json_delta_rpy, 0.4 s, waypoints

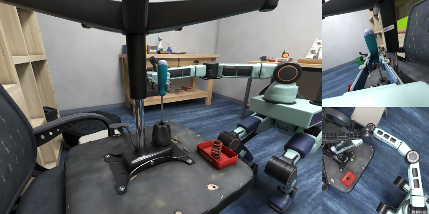R 706 -47 784, 38 92 0, 92 -38 1, 21. Base. Camera 942 390 886, -45 -83 -33, -88 47 0

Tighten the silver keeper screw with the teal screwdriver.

{"arm": {"position": {"x": 0.7, "y": 0.6, "z": -2.3}, "rotation": {"roll": -0.6, "pitch": 0.2, "yaw": 3.9}, "grip": 0.00}, "base": {"forward": -0.1, "left": 0.0, "turn_left": 0.0}}
